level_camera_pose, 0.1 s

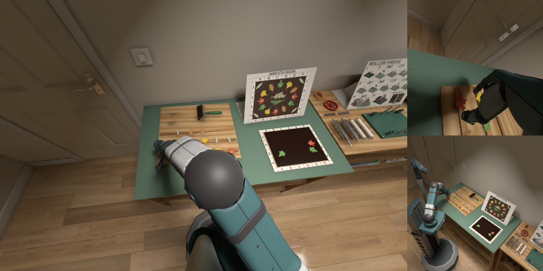R -211 729 315, 6 100 6, -73 0 69, 31, tips 15 15 125, 15 78 126, 7 44 74. Base. Head 58 60. Camera 788, 0 87 50, 100 0 0
R447682329506600506427500569031t500500500i500500500m500500500 B500500500 E500500

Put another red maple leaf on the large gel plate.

R447682329505600506427500569032m500500499
